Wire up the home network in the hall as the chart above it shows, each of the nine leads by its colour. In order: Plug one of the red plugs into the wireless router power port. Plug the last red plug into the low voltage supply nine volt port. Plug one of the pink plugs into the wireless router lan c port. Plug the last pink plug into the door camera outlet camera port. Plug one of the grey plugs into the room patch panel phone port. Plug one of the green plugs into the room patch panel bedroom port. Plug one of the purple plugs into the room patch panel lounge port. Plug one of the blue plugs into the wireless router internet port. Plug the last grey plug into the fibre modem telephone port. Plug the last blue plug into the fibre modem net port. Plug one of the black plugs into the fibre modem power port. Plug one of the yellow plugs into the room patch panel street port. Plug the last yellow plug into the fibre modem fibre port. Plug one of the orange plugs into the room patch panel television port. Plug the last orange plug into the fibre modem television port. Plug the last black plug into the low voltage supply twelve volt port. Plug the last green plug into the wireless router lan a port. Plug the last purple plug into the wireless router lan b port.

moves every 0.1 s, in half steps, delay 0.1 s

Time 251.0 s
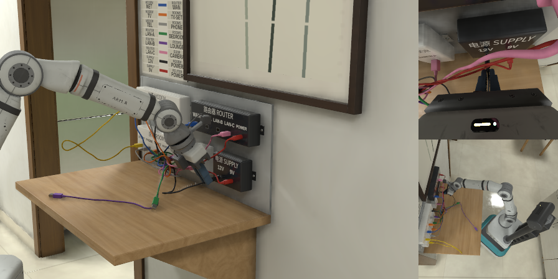C513 R499626652544584531556501417006e391545602

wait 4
R502498500
R502496502
R502494502
R504494504
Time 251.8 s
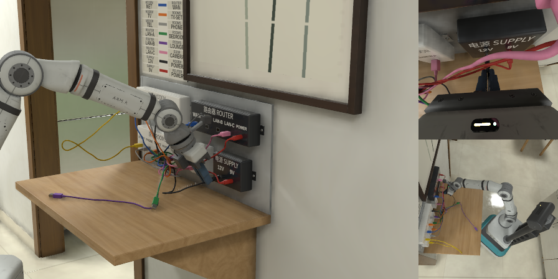C513 R499626652543585530556501417005e391545602

R506494504
R510496507
R511496509
R513496509
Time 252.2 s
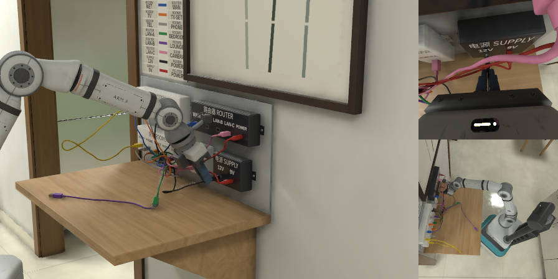C513 R499626652543585530556501417005e392545603

R515498511
R517498513
R519498513
R521498515
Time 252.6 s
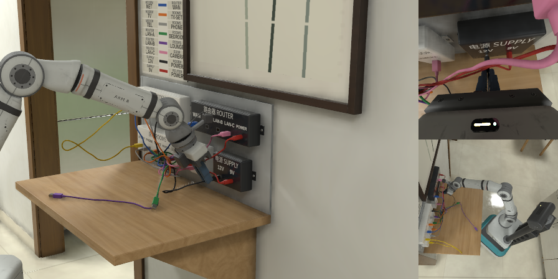C513 R499625653542586530556501417005e392545603

R523500518
R525500518504500494500
R521500515
R525502518
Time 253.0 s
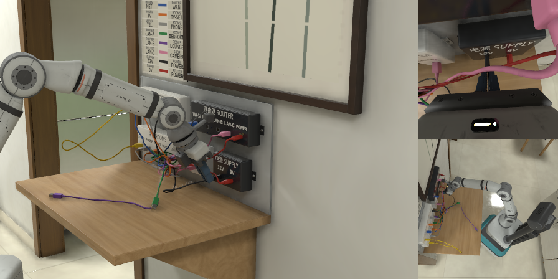C513 R500625653542586530556501417005e393546603

R527502520
R529502520
R529504522
R504504502500500500500
